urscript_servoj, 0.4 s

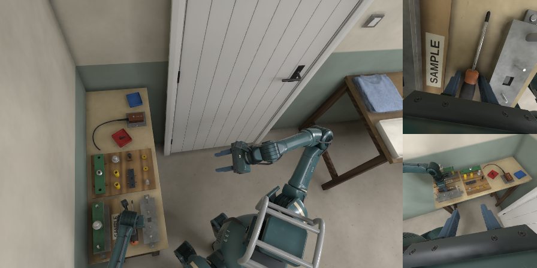R joints 140 52 -89 124 -63 66 22, 347 -74 369, 46 53 -71, 82 -56 12, 50. L joints 80 69 -87 116 84 -86 -161, 396 306 14, 0 0 -100, -46 -89 0, 40. Torso joints 342. Base. Camera 184 316 1307, 28 -38 -88, -61 -78 15
servoj([2.4482, 0.9102, -1.5505, 2.1566, -1.0979, 1.1516, 0.3873]) # right
rq_move(140) # right
servoj([1.3935, 1.2049, -1.5126, 2.0220, 1.4674, -1.5020, -2.8013]) # left
rq_move(161) # left
set_torso([0.342])
set_base([0.000, 0.000, 0.0000])

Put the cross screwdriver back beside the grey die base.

servoj([1.5487, 1.1934, -1.3767, 2.0137, 1.6392, -1.7313, -2.7951]) # left
